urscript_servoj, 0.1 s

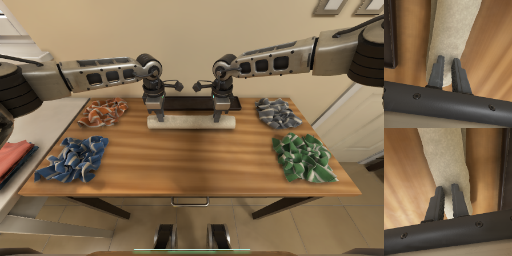R joints 99 19 -120 78 -75 66 -37, 509 -99 858, 0 0 -100, 100 1 0, 14. L joints 85 27 -97 80 -93 81 -37, 510 127 858, 0 0 -100, -100 -1 0, 14. Torso joints 385. Base. Head 0 50. Camera 117 0 1254, 65 0 -76, 0 -100 0
servoj([1.7362, 0.3280, -2.0883, 1.3609, -1.3024, 1.1601, -0.6444]) # right
rq_move(223) # right
servoj([1.4895, 0.4758, -1.6875, 1.3892, -1.6165, 1.4066, -0.6429]) # left
rq_move(223) # left
set_torso([0.385])
set_base([0.000, 0.000, 0.0000])
set_head([0.0008, 0.8682])

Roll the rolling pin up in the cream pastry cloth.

servoj([1.7167, 0.3079, -2.0789, 1.2965, -1.2917, 1.1739, -0.6844]) # right
servoj([1.4862, 0.4514, -1.6841, 1.3311, -1.6117, 1.4076, -0.6771]) # left
set_head([0.0023, 0.8659])
